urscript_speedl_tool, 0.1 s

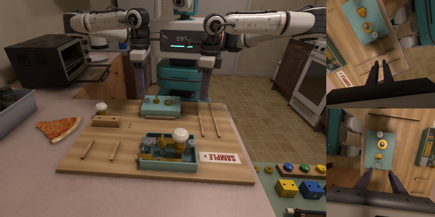R -80 311 631, 1 100 -1, -10 -1 -99, 60. L 161 325 606, 0 100 0, 37 0 93, 15. Base. Camera 1331, 0 53 85, 100 0 0

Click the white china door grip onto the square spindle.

speedl(in_tool([-0.210, 0.063, 0.002, 0.03, -0.01, 0.10]), a=5) # right
rq_move(136) # right
speedl(in_tool([0.000, 0.000, 0.000, 0.00, 0.00, 0.00]), a=5) # left
rq_move(226) # left
set_base([0.000, 0.000, 0.00])
